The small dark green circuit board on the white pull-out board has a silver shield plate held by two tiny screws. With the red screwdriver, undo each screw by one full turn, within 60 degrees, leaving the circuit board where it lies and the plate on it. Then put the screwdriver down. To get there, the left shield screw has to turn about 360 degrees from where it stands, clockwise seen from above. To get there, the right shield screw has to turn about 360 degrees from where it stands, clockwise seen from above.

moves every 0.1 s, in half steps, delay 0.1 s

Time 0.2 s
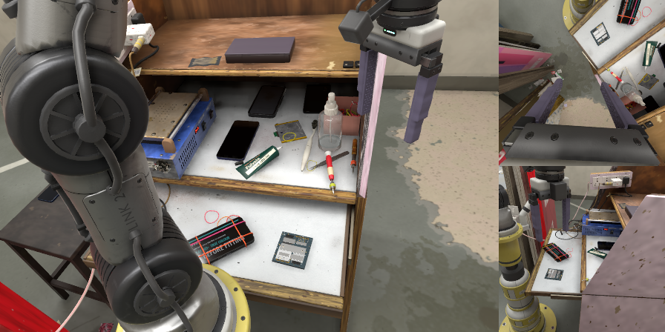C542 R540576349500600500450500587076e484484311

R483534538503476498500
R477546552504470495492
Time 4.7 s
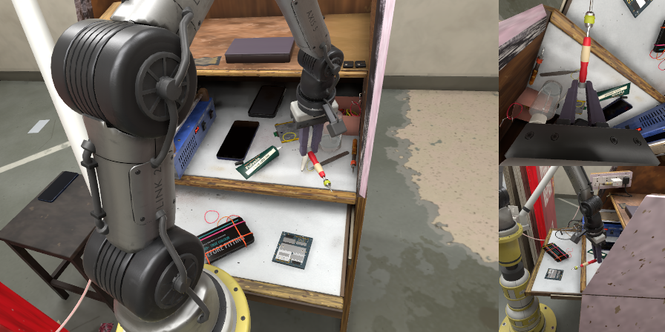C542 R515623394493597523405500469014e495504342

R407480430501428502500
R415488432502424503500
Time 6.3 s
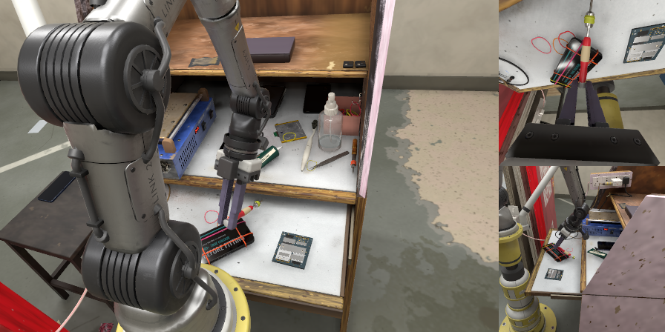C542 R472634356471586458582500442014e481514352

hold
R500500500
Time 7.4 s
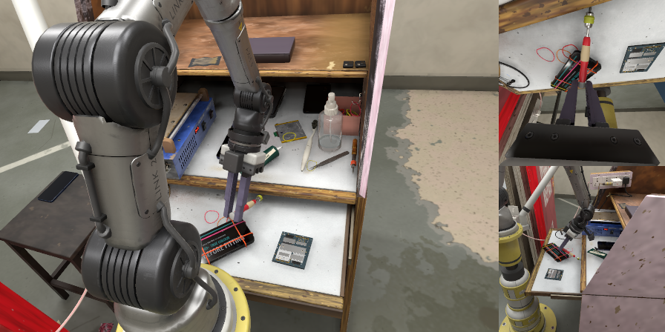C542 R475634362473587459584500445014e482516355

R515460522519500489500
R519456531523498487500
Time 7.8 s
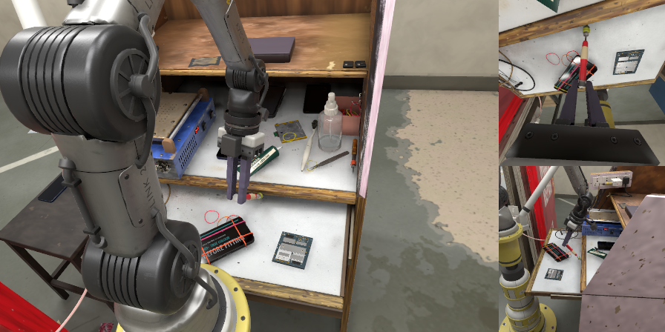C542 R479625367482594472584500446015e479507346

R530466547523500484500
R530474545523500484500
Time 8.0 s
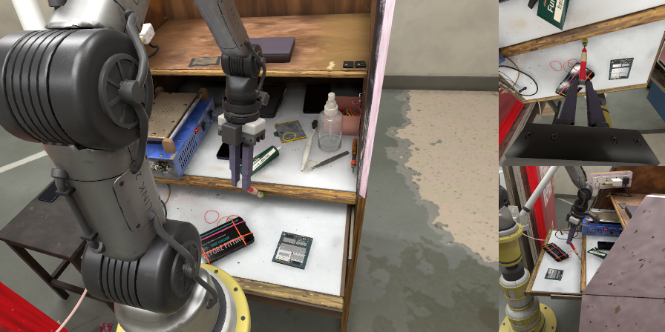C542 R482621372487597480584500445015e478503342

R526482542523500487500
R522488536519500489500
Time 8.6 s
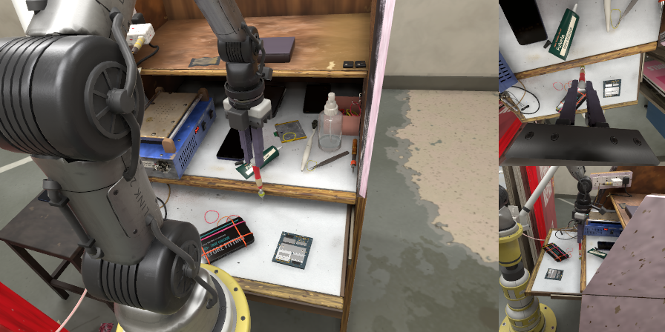C542 R489617383499600499584500445014e476500337

R500498500
R495492489
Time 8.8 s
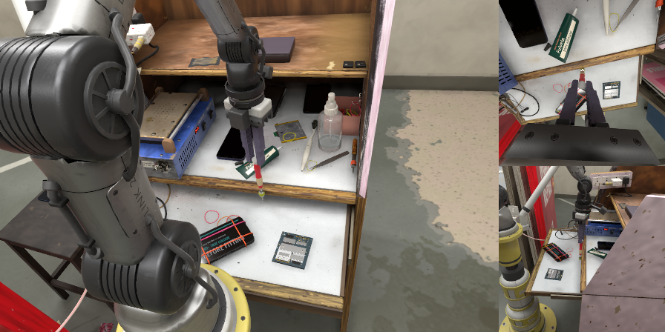C542 R489617384500600500584500445014e476500337

R490486475
R496486455500504500500
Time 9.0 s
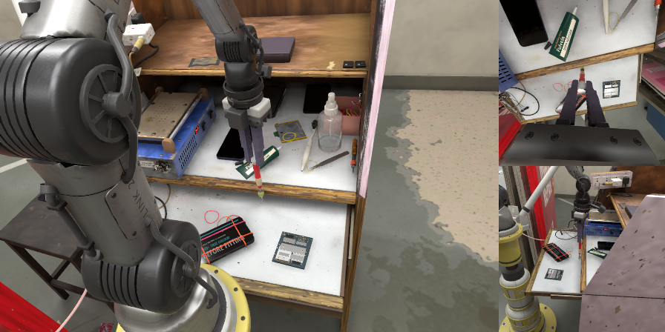C542 R489615382500600500584500445014e476499335

R506488438498508501500
R519492432498514501500
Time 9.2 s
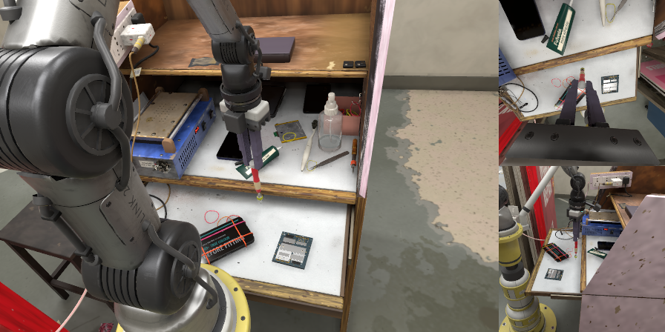C542 R489614376500600501583500444014e475497331

R529496429500516500500
R535498430499516498500
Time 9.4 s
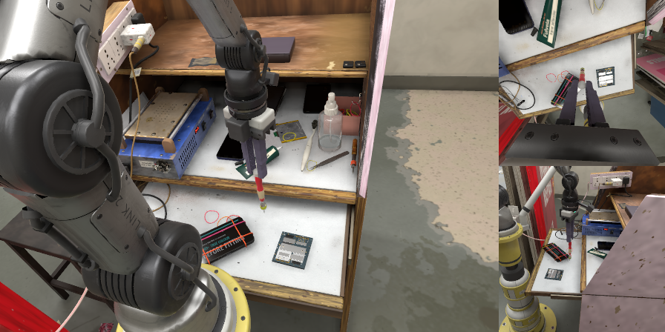C542 R491613368500600501579501439014e475495326

R532500433497516499500
R524504443
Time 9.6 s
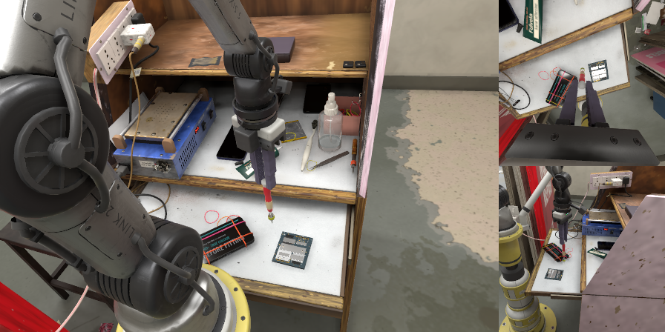C542 R495613361500600500575500434014e475493320

R519506456
R511506473499502498500
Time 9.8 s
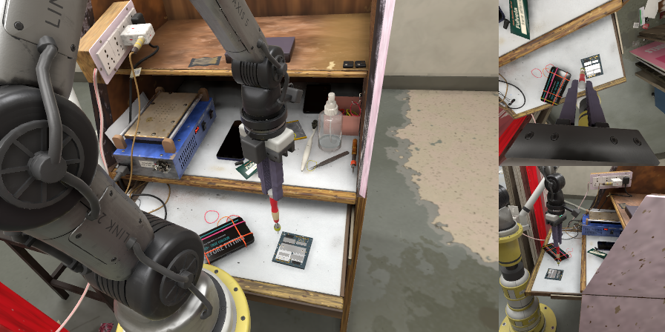C542 R497613355500600500574500432014e475493317

R505504487
R502500496500500500500
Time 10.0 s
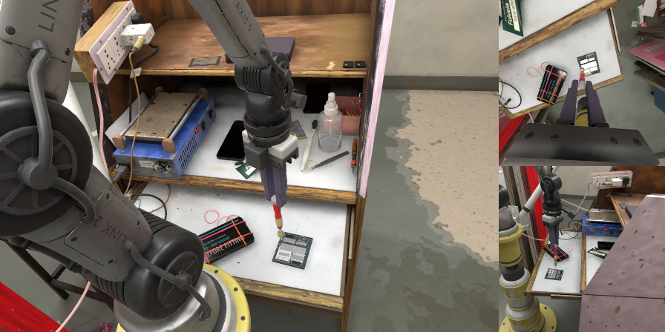C542 R498614352500600500573500432014e476493315

hold
R500500500
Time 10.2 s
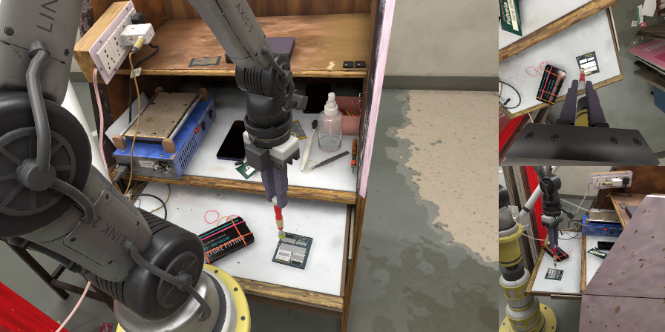C542 R499614352500600500573500432014e476493315

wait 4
R500506500
R502512499
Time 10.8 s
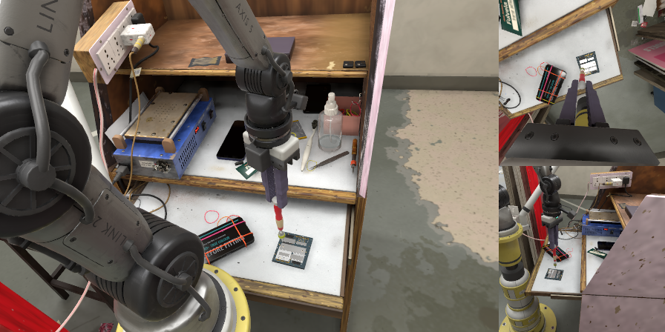C542 R499614352500600500573500432014e476493315

R502514499
R500514500
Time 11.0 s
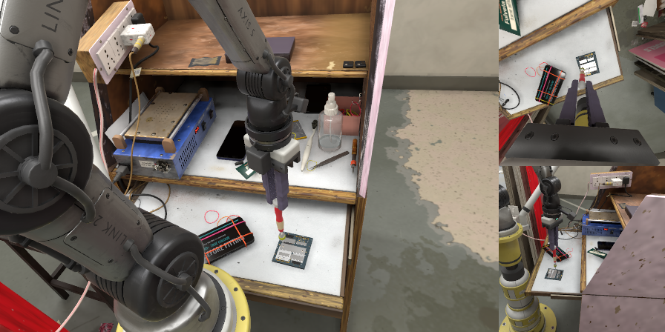C542 R499616352500600500573500432014e476493316

R501512502
R500510500
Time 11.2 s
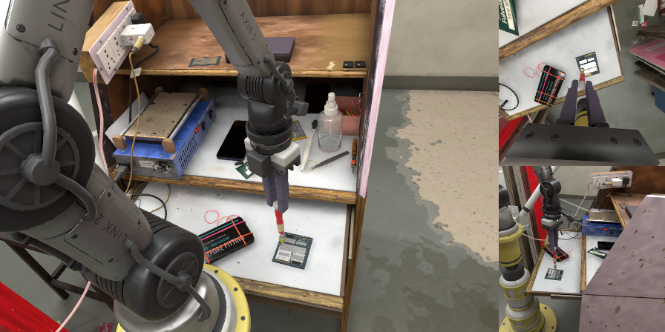C542 R499617352500600500573500432014e477494317

R499508498
R499508498
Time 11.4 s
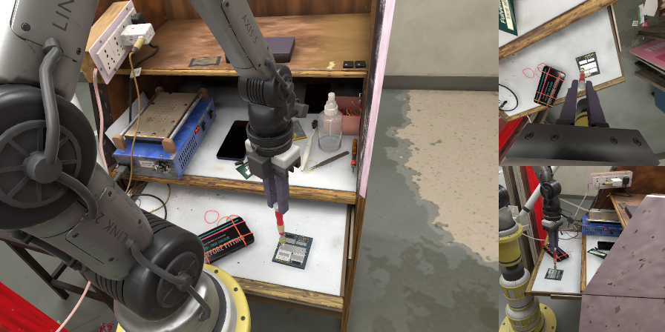C542 R499618352500600500573500432014e477495318

hold
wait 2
R499508498500524500500
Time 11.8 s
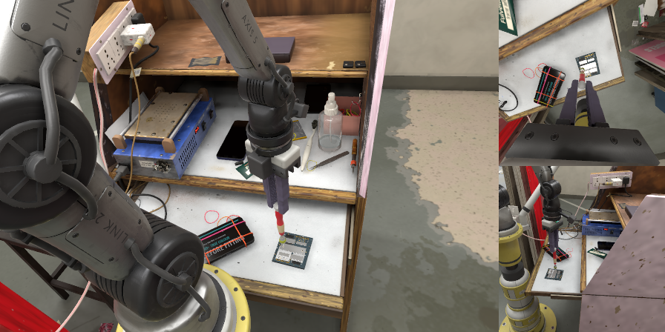C542 R499618352500600500573500432014e477495318

R499508498500550500500
R500508500500574500500
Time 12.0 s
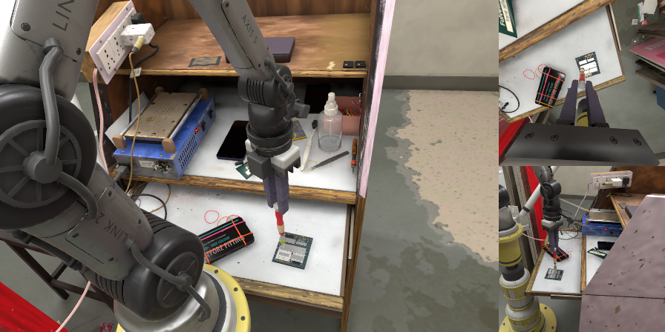C542 R499618352500600500568500427014e477495318

R500508500500594500500
R500508500500602500500
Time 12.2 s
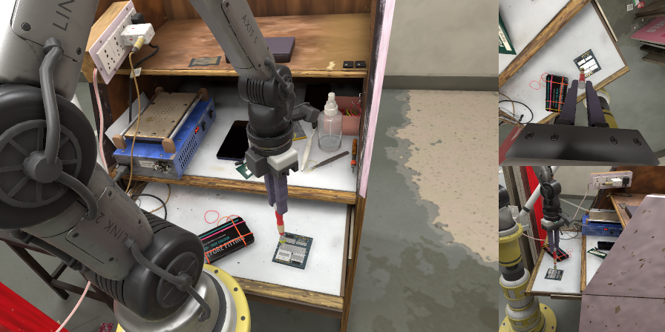C542 R499618352500600500546500411014e478495318

R502508499500604500500e500508500
R502508499500604500500
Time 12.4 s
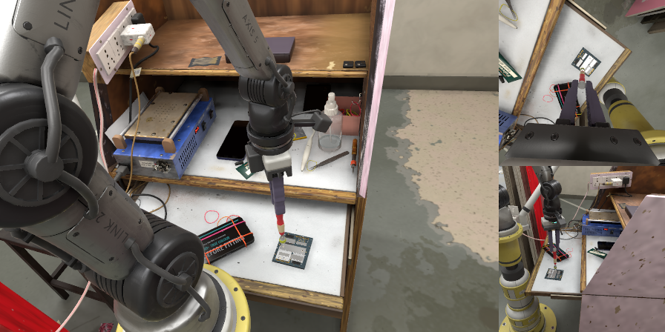C542 R499618352500600500509500400014e478495318

R501508497500604500500
R501508497500602500500
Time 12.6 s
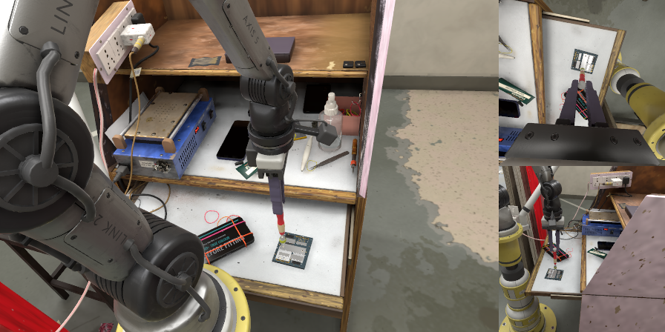C542 R499618352500600500470500405014e477495318

R501508497500602500500
R501508497500604500500
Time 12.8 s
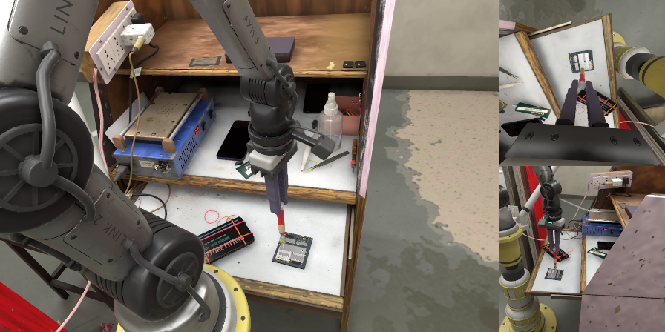C542 R500618352500600500436500423014e477495318

R501508497500604500500
R501508497500604500500
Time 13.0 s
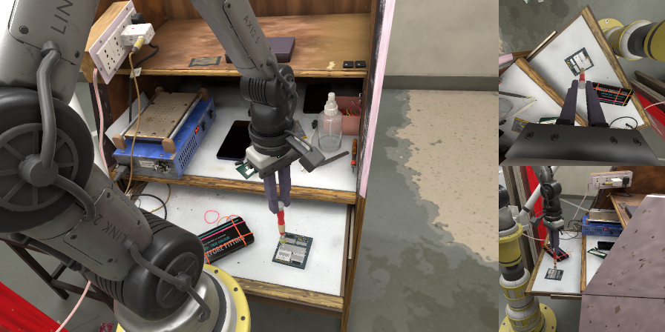C542 R500618352500600500412500453014e478495318

R501508497500604500500
R499508496500604500500
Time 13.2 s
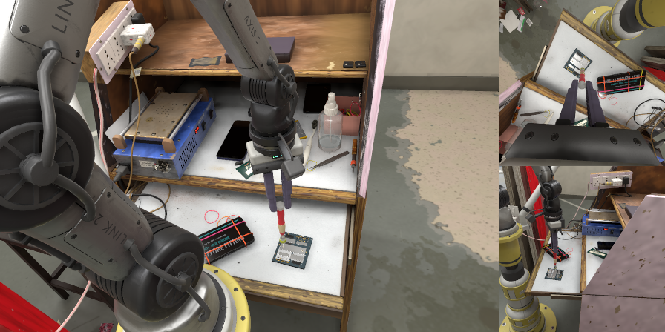C542 R500618352500600500400500491014e478495318

R499508496500604500500
R498508494500602500500
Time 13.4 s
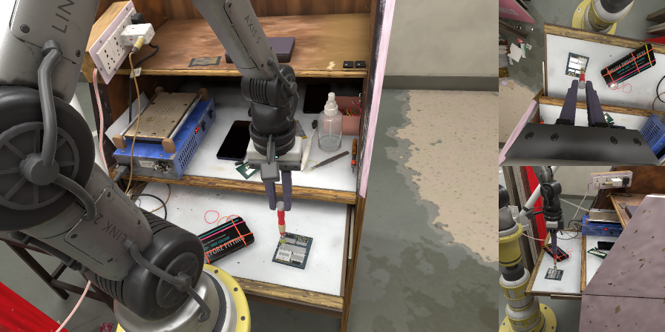C542 R500618352500600500405500530014e478495318

R498508494500602500500
R498508494501604502500
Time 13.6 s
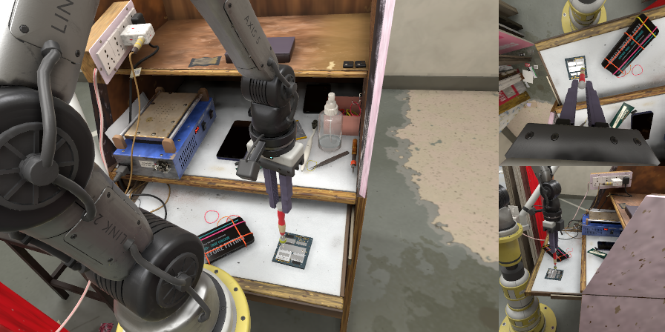C542 R500618352500600500423500564014e478495318

R497508495501604502500
R496508498498604501500
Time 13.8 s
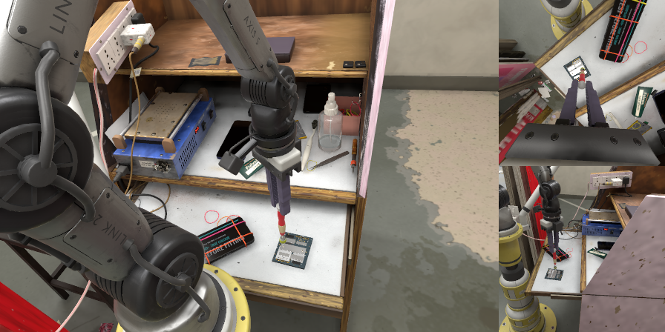C542 R500618351500600501453500588014e478495317

R496508498498604501500
R496508498501602502500
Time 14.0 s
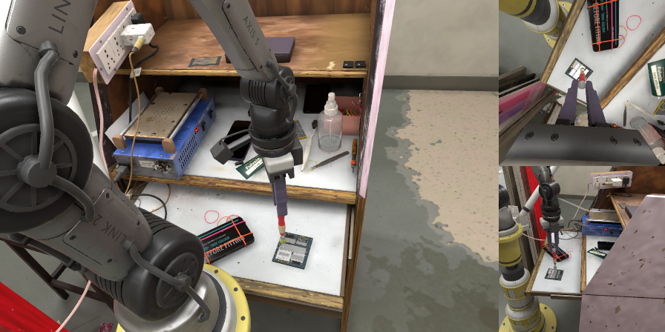C542 R500618351501600500491500600014e478495317

R495508496501602502500
R496508498500604500500
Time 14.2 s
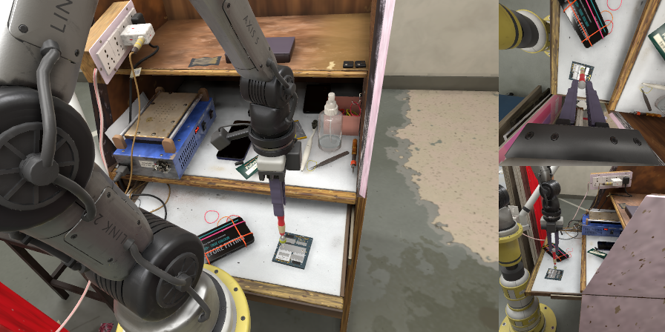C542 R500618351500600500529500596014e477495317

R496508498500604500500
R497508499500604500500
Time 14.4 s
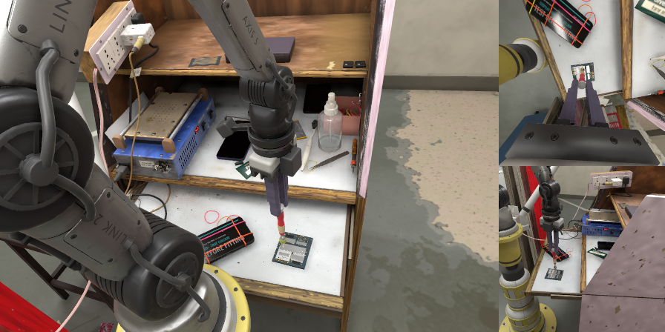C542 R499618351500600500564500577014e477494317

R497508499500604500500
R497508499500602500500
